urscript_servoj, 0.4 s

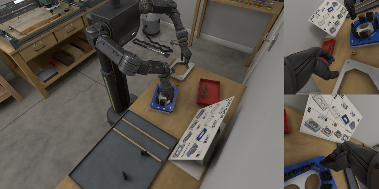R joints 89 16 -127 99 49 -76 136, 511 -86 971, 2 2 -100, 82 -58 0, 5, tips 12 28 105, 20 44 106, 5 47 105, -8 36 47, -18 35 43. L joints 28 71 -53 121 49 -44 23, 438 245 1000, 0 0 -100, -86 50 0, 30, tips 13 -18 105, 20 -61 105, 6 -61 105, -9 -33 56, -18 -32 50. Torso joints 885. Base. Camera 823 -736 1873, -41 48 -78, 80 59 -5
servoj([1.5604, 0.2865, -2.2164, 1.7284, 0.8555, -1.3236, 2.3747]) # right
rq_move(239) # right
set_thumb([0.012, 0.028, 0.105]) # right
set_index([0.020, 0.044, 0.106]) # right
set_middle([0.005, 0.047, 0.105]) # right
set_ring([-0.008, 0.036, 0.047]) # right
set_little([-0.018, 0.035, 0.043]) # right
servoj([0.4815, 1.2334, -0.9241, 2.1112, 0.8489, -0.7709, 0.4043]) # left
rq_move(159) # left
set_thumb([0.013, -0.018, 0.105]) # left
set_index([0.020, -0.061, 0.105]) # left
set_middle([0.006, -0.061, 0.105]) # left
set_ring([-0.009, -0.033, 0.056]) # left
set_little([-0.018, -0.032, 0.050]) # left
set_torso([0.885])
set_base([0.000, 0.000, 0.0000])

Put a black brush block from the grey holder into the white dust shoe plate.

servoj([1.5409, 0.2834, -2.2262, 1.7144, 0.8297, -1.3069, 2.3760]) # right
rq_move(255) # right
set_thumb([0.015, 0.039, 0.102]) # right
set_index([0.019, 0.042, 0.104]) # right
set_middle([0.005, 0.044, 0.104]) # right
set_ring([-0.009, -0.034, 0.055]) # left
set_base([0.000, 0.000, -0.0001])
